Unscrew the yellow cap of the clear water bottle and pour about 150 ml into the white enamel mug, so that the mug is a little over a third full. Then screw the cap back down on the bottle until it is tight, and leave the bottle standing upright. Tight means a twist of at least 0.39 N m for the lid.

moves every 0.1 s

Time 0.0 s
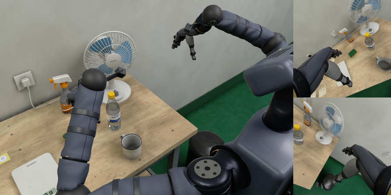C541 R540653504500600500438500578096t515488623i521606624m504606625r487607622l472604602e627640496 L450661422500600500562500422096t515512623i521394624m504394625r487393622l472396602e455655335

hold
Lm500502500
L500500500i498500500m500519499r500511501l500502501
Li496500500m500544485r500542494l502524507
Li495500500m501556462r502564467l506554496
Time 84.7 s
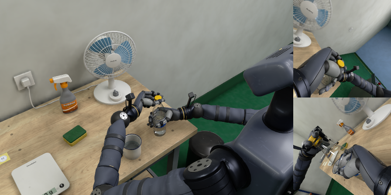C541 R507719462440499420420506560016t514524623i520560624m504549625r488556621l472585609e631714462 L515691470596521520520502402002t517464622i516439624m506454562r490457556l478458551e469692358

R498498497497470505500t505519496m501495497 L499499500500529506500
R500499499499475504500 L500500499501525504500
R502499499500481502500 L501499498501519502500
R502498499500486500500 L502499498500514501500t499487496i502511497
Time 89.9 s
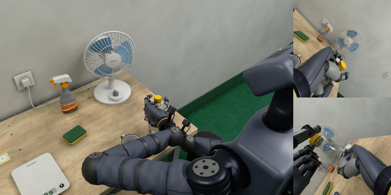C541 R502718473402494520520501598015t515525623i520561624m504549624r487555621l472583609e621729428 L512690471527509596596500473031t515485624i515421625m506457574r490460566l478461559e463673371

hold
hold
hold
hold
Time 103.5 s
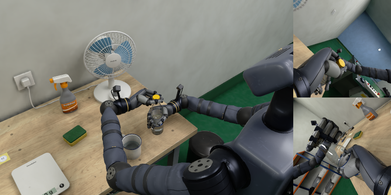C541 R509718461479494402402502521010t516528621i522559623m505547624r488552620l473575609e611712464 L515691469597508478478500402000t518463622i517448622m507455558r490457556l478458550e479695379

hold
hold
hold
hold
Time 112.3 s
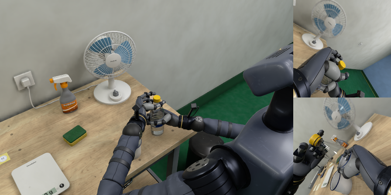C541 R503718466413494452452501588009t515528621i520558623m505546623r488552620l472574609e633724446 L512690470582509557557500418032t515486624i515420625m506456574r490460566l478461560e469695346

hold
hold
hold
hold
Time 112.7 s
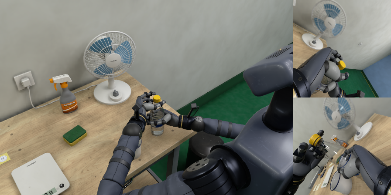C541 R503718466413494452452501588009t515528621i520558623m505546623r488552620l472574609e633724446 L512690470582509557557500418032t515486624i515420625m506456574r490460566l478461560e469695346

hold
hold
hold
hold
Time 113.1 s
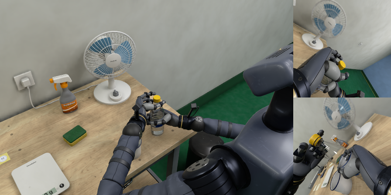C541 R503718466413494452452501588009t515528621i520558623m505546623r488552620l472574609e633724446 L512690470582509557557500418032t515486624i515420625m506456574r490460566l478461560e469695346

hold
hold
Rm499496499
hold
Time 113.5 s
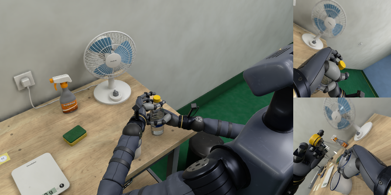C541 R503718466413494452452501588009t515528621i520558623m505546623r488552620l472574609e633724446 L512690470582509557557500418032t515486624i515420625m506456574r490460566l478461560e469695346

hold
hold
hold
hold
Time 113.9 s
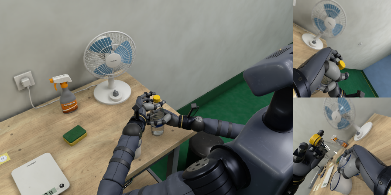C541 R503718466413494452452501588009t515528621i520558623m503547624r488552620l472574609e633724446 L512690470582509557557500418032t515486624i515420625m506456574r490460566l478461560e469695346

hold
hold
hold
hold
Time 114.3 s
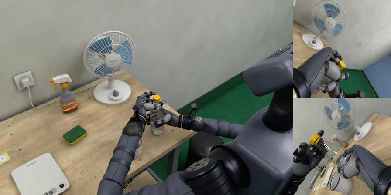C541 R503718466413494452452501588009t515528621i520558623m503547624r488552620l472574609e633724446 L512690470582509557557500418032t515486624i515420625m506456574r490460566l478461560e469695346

hold
hold
hold
hold
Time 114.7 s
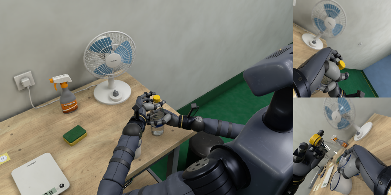C541 R503718466413494452452501588009t515528621i520558623m503547624r488552620l472574609e633724446 L512690470582509557557500418032t515486624i515420625m506456574r490460566l478461560e469695346

hold
hold
hold
hold
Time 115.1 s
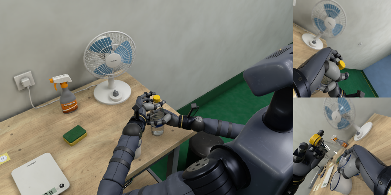C541 R503718466413494452452501588009t515528621i520558623m503547624r488552620l472574609e633724446 L512690470582509557557500418032t515486624i515420625m506456574r490460566l478461560e469695346

hold
hold
hold
hold
